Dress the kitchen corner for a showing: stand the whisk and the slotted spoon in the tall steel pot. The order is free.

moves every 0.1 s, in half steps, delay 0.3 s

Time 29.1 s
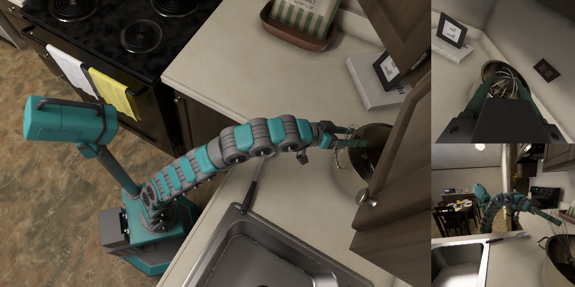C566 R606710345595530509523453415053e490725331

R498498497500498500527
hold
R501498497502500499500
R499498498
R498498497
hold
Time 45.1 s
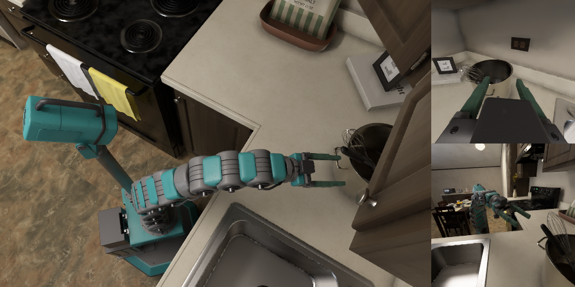C566 R583704317596527507504511401060e464718311

R472496497
hold
R502502499
hold
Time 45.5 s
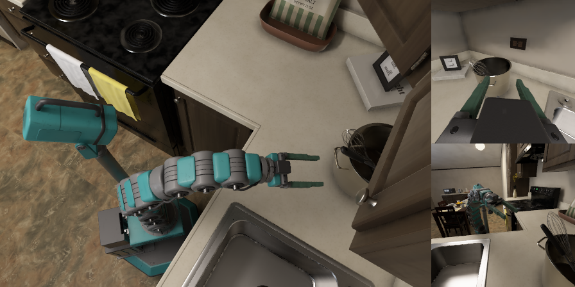C566 R569701316596527507504511401060e450716309

hold
hold
hold
hold
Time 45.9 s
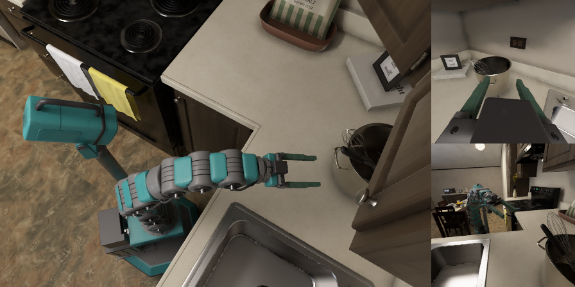C566 R568702316596527507504511401060e450716308

hold
hold
hold
hold
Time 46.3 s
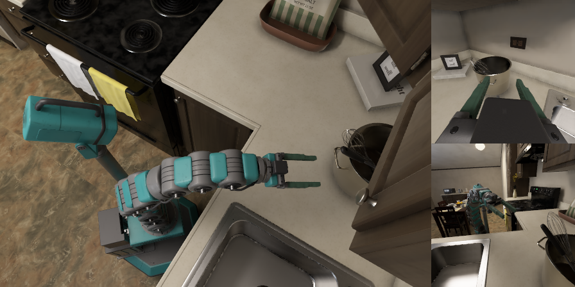C566 R568702316596528507504511401060e450716308

hold
hold
hold
hold
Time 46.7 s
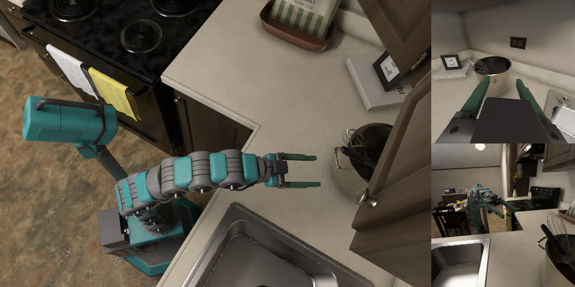C566 R568702316596528507504511401060e450716308

done
